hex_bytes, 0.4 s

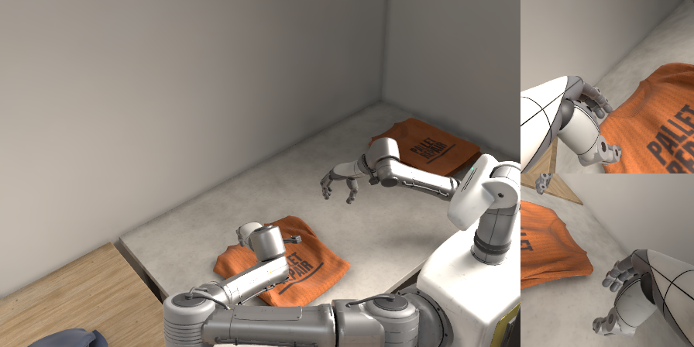R 162 1084 1298, -13 99 5, -92 -14 38, 53, tips 13 16 134, 25 86 135, 6 86 135, -11 86 131. L -104 1085 1082, -10 97 21, 37 23 -90, 54, tips 13 -15 134, 25 -86 135, 6 -86 135, -11 -86 131. Base. Camera 1195, -5 60 80, 100 8 0

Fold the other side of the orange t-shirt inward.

8008008008008008007C28008008008008008008008008008008008006C46A594169B68893679D800800800800800800800800800800800800800800800
